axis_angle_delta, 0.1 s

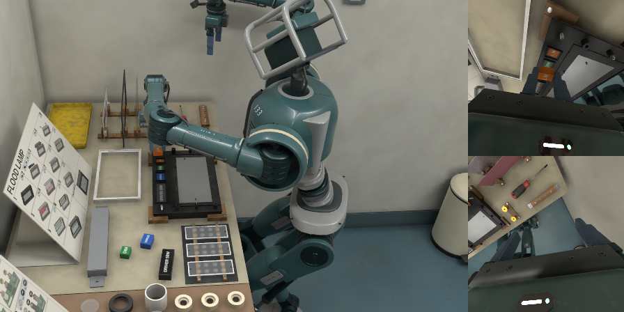R 363 -399 310, 0 0 -100, 0 -100 0, 110. L 451 -18 95, -13 32 -94, -90 -43 -2, 29. Base. Camera -35 1341 1124, 13 -80 -59, -97 -21 7

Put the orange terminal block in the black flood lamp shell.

right position: 0.0 0.0 0.0; rotation: 1.00 -0.07 0.05 0.1
left position: -0.1 -1.8 -1.5; rotation: 0.07 0.23 -0.97 6.5; gripper: 1.8
base: 0.0 0.0 0.0
